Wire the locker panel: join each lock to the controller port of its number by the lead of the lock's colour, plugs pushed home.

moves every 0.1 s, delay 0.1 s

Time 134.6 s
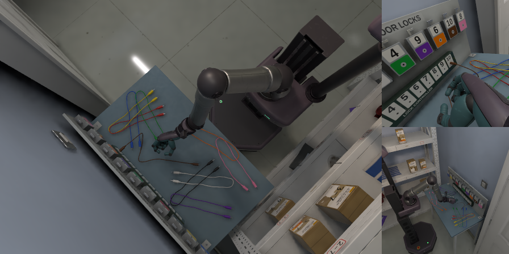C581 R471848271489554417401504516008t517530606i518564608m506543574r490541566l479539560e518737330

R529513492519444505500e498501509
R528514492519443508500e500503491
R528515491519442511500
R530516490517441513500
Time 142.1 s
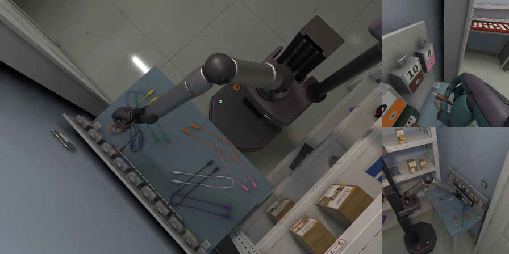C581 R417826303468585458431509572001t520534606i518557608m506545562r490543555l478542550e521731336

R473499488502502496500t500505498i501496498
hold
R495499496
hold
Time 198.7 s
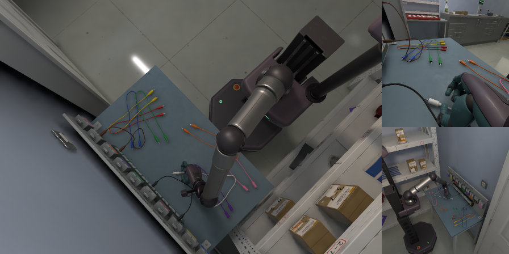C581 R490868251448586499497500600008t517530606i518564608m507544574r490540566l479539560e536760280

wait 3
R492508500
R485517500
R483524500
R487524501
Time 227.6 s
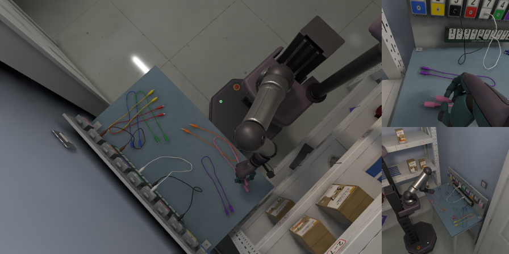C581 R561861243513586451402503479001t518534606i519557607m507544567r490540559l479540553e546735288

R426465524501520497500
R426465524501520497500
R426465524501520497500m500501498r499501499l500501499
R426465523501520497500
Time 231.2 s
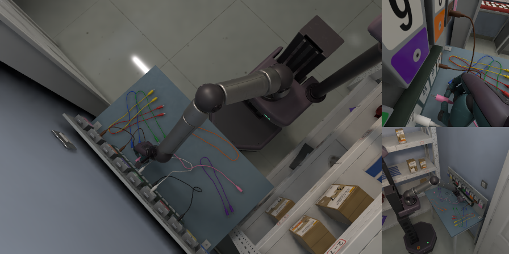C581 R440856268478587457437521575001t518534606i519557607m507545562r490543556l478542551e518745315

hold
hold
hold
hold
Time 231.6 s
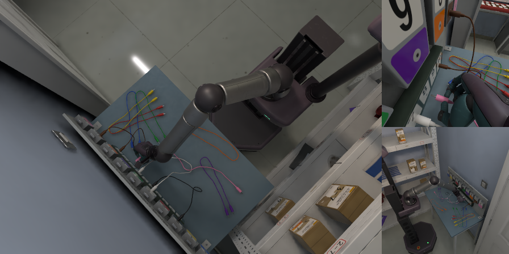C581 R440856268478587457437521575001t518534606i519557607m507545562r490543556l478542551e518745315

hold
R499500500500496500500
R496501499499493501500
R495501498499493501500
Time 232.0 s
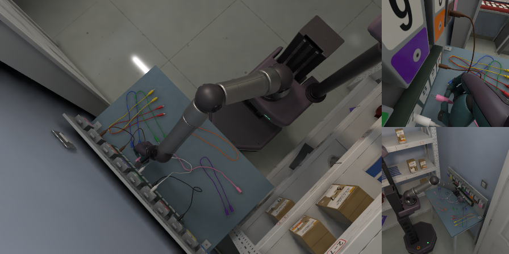C581 R440856267478587457436521574001t518534606i519557607m507545562r490543556l478542551e517745315

R495500497
R495499496
R495498495500499500500
R496498495
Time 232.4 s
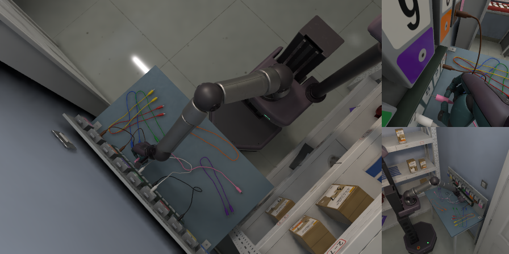C581 R438857266480587455432521570001t518534606i519557607m507545562r490543556l478542551e516747316

R496497494
hold
Rt500505498i501493496
Rt501507497i502492495
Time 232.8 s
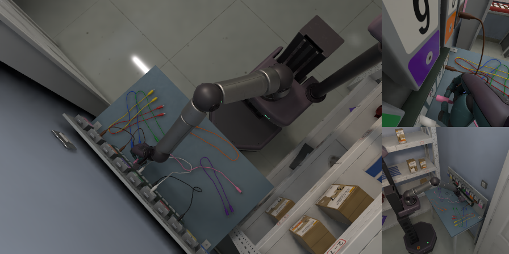C581 R437856265480587455432521570001t517534606i519557607m507545562r490543556l478542551e516747316

Rt501508497i502491495
Rt502509496i502490494
Rt502510495i502489493
Rt502511495i502488493
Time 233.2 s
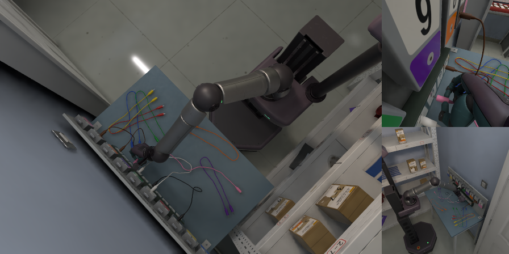C581 R437856265480587455432521570001t517535606i519557607m507545562r490543556l478542551e516748316

Rt503514493i503486491m500500501
Rt504523486i503478483r500500501l500500501
Rt506527481i505475478
R499498497t506528481i507474478
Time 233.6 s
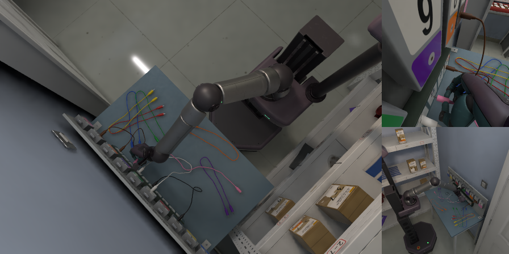C581 R437856265480587455432521570001t516535606i518557608m507545563r490543556l478542551e516748315

R497498494t506528480r500500499
R495498492i507473477m500500499l500500499
R494498491
R494497490
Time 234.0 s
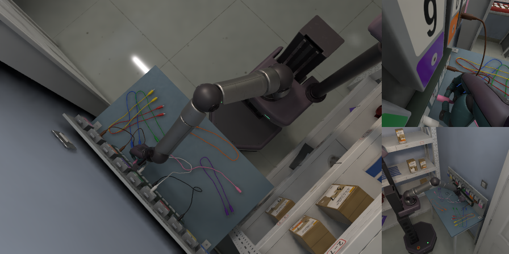C581 R436856264480587455432521570000t516536606i518558608m507545563r490543556l478542551e515749315

R493497489
hold
hold
hold
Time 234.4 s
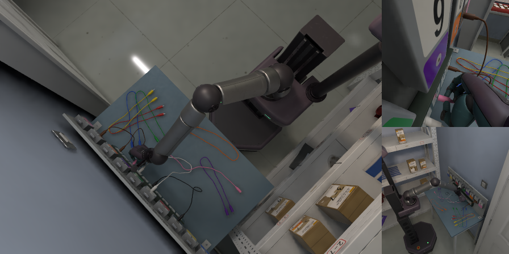C581 R436856263480587456432521571000t514537605i518558608m507545562r490543556l478542551e515750315

hold
hold
hold
R500497499t506521486i505478484
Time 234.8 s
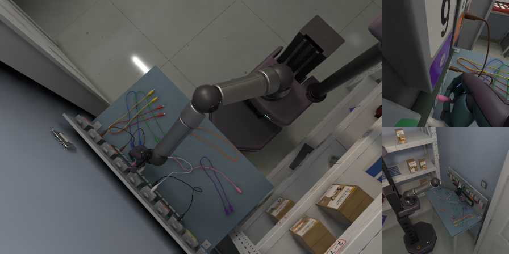C581 R435856262480587455432521571000t514537605i518558608m507545562r490543556l478542551e515750315

R503497502t502508496i502491496
R505494504t500499500i500501500
R508490506t500497500i500503500
R516483512500498500500t499495501i499505499
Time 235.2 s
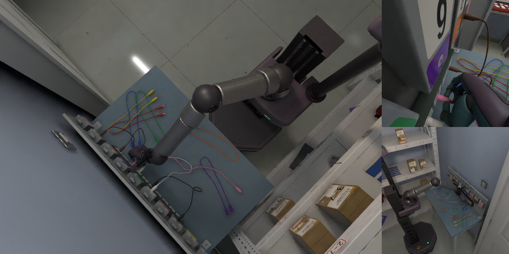C581 R436855263480587455432521570002t514536605i518560609m507545562r490543556l478542551e516748315

R526475518500497500500t501494500i499505499m500499505r500500503l501499504
R539463517501492501500t502496501m500498507r500499503l500499503e527451513
R549452512501486502500t503499500i500501500m500499508r500498507l501498506e536442516
R556444501501479503500m500500506r500499503l500500503
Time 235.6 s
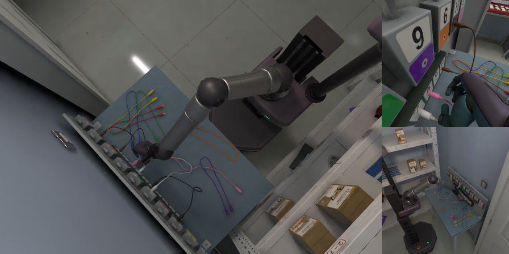C581 R446846267482587454427520565008t516530606i518565608m507543569r490541560l478540554e523735319

R561443492501475503500t501500500i500499500m500500505l500500503
R566449485501472504500r500500502l500500502
R571459480501470504500r500500503
R577473477501469504500r500500502
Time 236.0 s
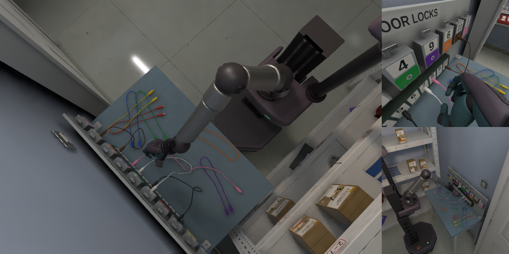C581 R465829264492587451411516543008t517531606i518564608m507543574r490541563l478540558e537718325

R581487475501469504500r500500502l501500501
R582501475500470504500
R582513475500470503500e508494504
R580524476499470503500r500499501l500499501
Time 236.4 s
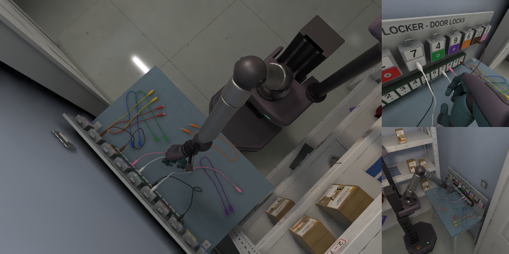C581 R490827256503587451401511513008t517531606i518564608m507543574r490541565l479540559e546712326

R578530476498470503500
R576534476497470503500
R575536475497470503500
R574537475496470503500
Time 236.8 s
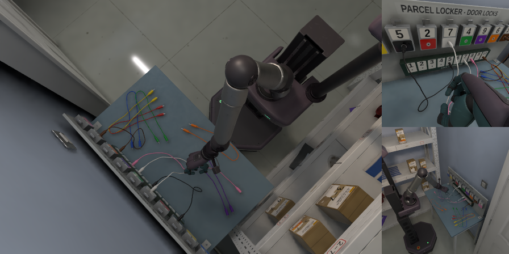C581 R514838248516587454402508481008t517531606i518564608m507543574r490540566l478539560e537718327

R574539475496471503500
R575539475496471503500e458553477
R574540476496471503500e464556470
R570543478496472502500e469560466
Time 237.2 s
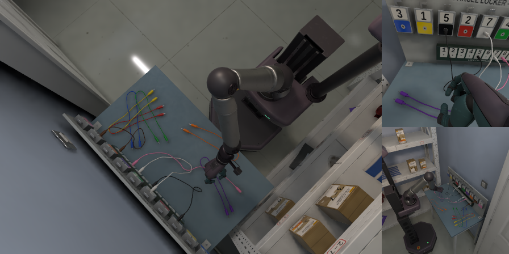C581 R538850241527586458413503452008t517531606i518564608m507543574r490540566l478539560e524733320

R563545481497475502500e475561464
R547545486497482501500
R531540492498488501500
R516528496
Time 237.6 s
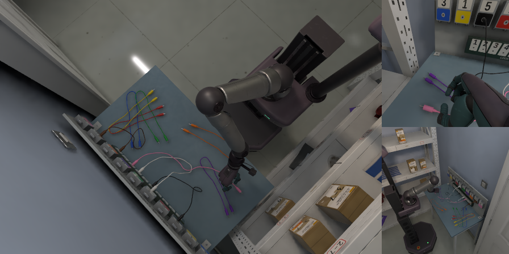C581 R554864235535586462425500433008t517531606i518564608m507543574r490540566l478539560e517751310

hold
hold
R501502501
hold
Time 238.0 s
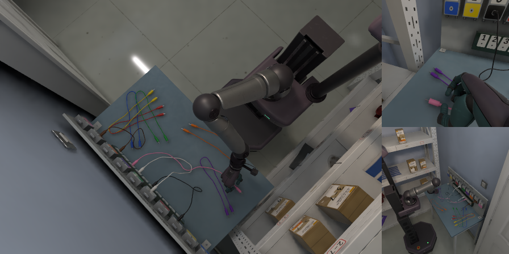C581 R556868235535586462427500431008t517531606i518564608m507543574r490540566l478539560e515755309

hold
R504504497
R508510492500501500500
R511516490
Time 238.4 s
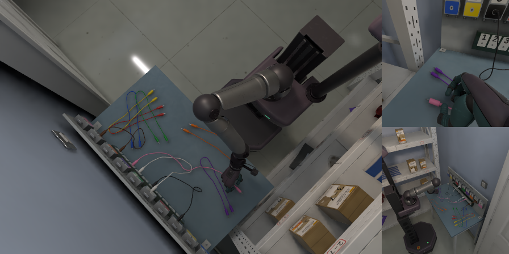C581 R557869234535586462427500432008t517531606i518564608m507543574r490540566l478539560e516757307

R510519491
R507519494
R504516497
R502511499
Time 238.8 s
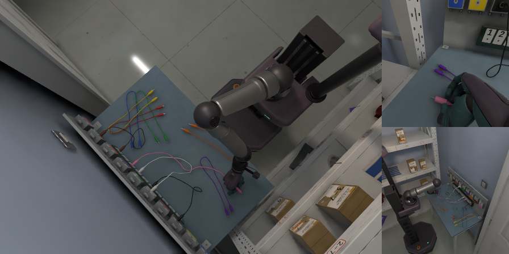C581 R559875231535586462427500432008t517531606i518564608m507543574r490540566l478539560e516763302

hold
hold
hold
hold
hold
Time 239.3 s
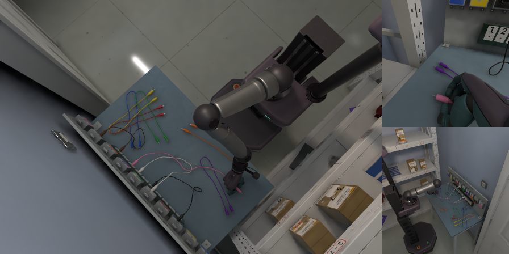C581 R560877231535586462427500432008t517531606i518564608m507543574r490540566l478539560e516765302

hold
Rt501505500i501495500
R500500501
Ri500495500
Rt500502500i500495500
Rt500501499i501496498m500500499l500500499
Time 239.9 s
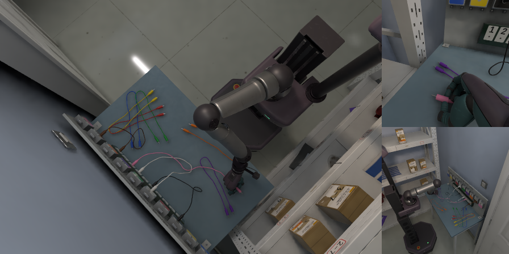C581 R560877231535586462427500432002t518534607i518559608m507543574r490540566l478539560e516765302

R500498502t501506496i502492495m500500497r500500497l501500497
R497488503500501500500t501511494i502489493
R492475506500503500500t501508496i501492496m500500497r500500497l501501497
R478463515500508500500t500504498i501495498m500500497r500500497l501501497
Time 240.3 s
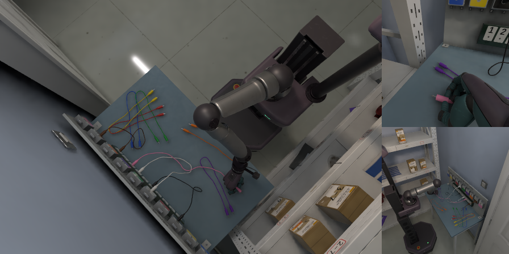C581 R559874231534586462426500433000t518535606i519557607m507544571r490540563l479539557e516762303

R463456524500514499500m500500497
R449455533501521499500m500500497r500500497l500500498e502449545
R440457538501526499500m500500497r500500497l500500498
R436460541501530499500t501505498m500500497l500500498
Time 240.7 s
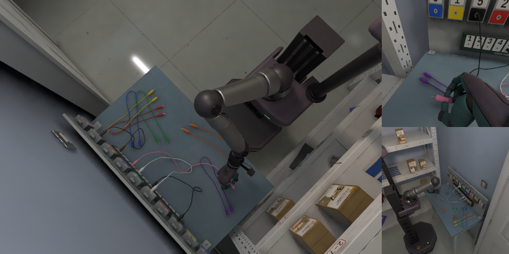C581 R545861239528586457415501448001t518534606i519557607m507544567r491540559l479540554e517747315

R434462542501532499500t501506497i501493497m500500497r499501498l500501498
R433463543501535499500t501508496i501492496
R432465543500536499500t501509496i502491496m500501498
R432467544500537499500t501510495i502490495r500501499l500501499e525461529
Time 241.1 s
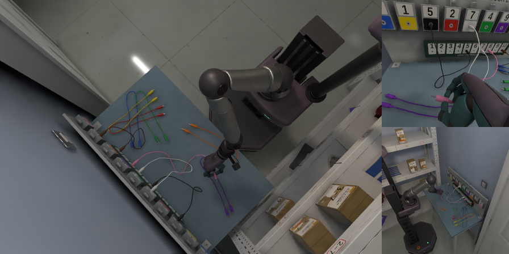C581 R524850252512586450402503481001t518535606i519557607m507544564r490541557l479541552e522732327

R431469544500536499500t501512494i502489494e525466526
R431471544500535499500r500501499e524470523
R430473544500533499500t501513494i502488494r500501499e522475519
R429476544500531499500t501512494i502489494e519480517
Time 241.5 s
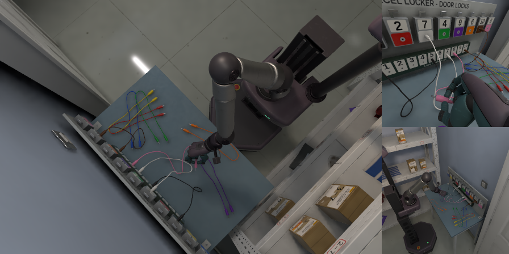C581 R501841265494586449402504518001t517535606i519557608m507545563r490542556l478541551e530722335

R428478544500528498500t501508497i501492496m500501499r500501499e514485515
R428480544500524498500t502506497i499494497r500501499e510490515
R428480544500521499500
R428480545500517499500
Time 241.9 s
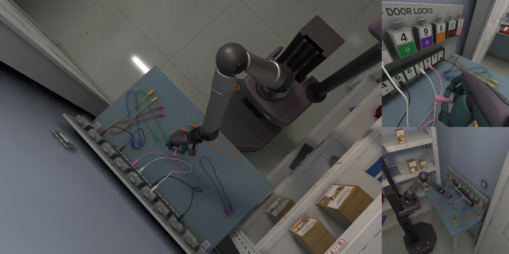C581 R478834278482586452411506545001t517534606i519556608m507546562r490543556l478541551e534718340

R427480545499515499500
R426480545499511499500
R426480545499509499500e491507517
R426481544499507500500e487512519
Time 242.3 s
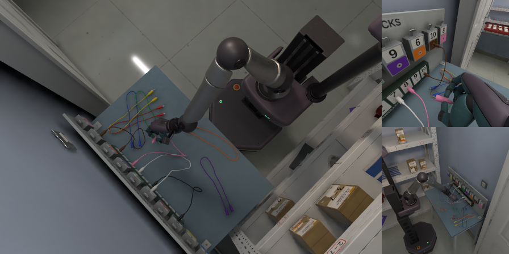C581 R455829292477586455418508557002t518534606i519556608m507546562r490543556l478541551e533718344

R426482545499506500500e482517522
R426486545500506500500e477523524
R426489545500507499500t501507497
R426495545500508499500t501506497
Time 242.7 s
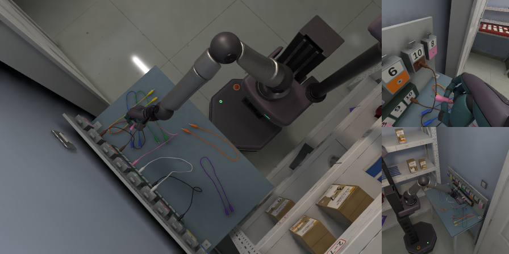C581 R432824306474586456422509562002t518534606i519557608m507546562r490543556l478541551e527724351

R425499543499509499500
R425502534499510500500t501507497i501494496
R427504522499511500500t501508496i501492495
R438505506t501509496i501491495
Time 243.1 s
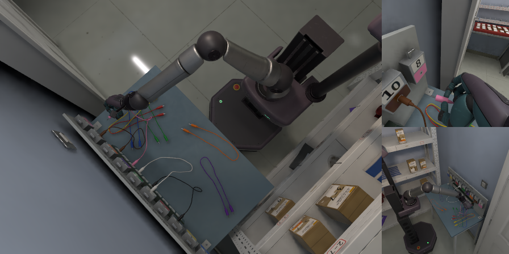C581 R408824317471586458429510569001t518534606i519556608m507546562r490543556l478541551e516739356

R453505493500506500500t501511495i501490495
R472503489t502512494i502489494
Rt502513493i503488493
R496500496t502509496i502491495
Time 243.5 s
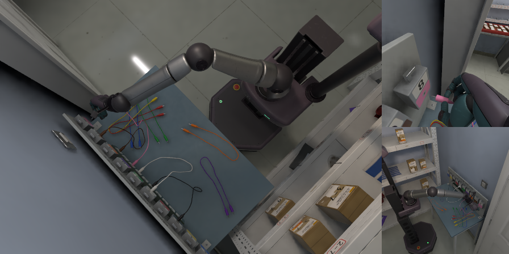C581 R396826315470586459432511573001t518535606i518556608m507546562r490543556l478541551e509751352

Rt501506498i501494497
hold
Rt501506497
hold
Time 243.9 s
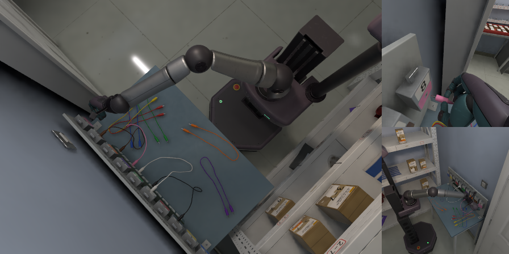C581 R395826315469586459433510573002t518534607i518556608m507546562r490543556l478541551e509751351

hold
hold
R502498499
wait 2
R501498498501500499500
